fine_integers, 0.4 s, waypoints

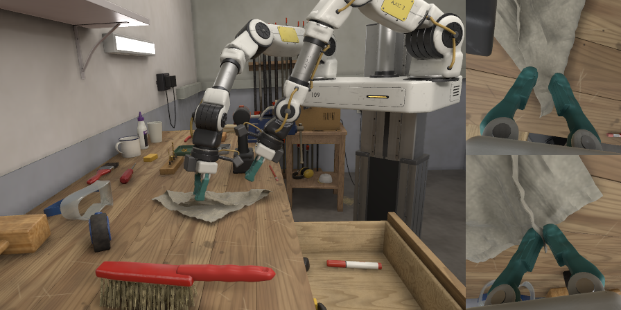R 613 -134 933, 22 -6 -97, 29 96 1, 1. L 466 -98 958, 36 -35 -87, -70 -71 0, 14. Camera 1056 519 1238, -63 -73 -25, -75 66 -5
61322,-13401,93333,4350,28811,-415,64,46639,-9848,95774,26421,-10895,7087,1359

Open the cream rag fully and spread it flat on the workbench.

54470,-19198,99727,9758,26321,-1750,19,43385,-7558,95766,25334,-13392,6018,1359
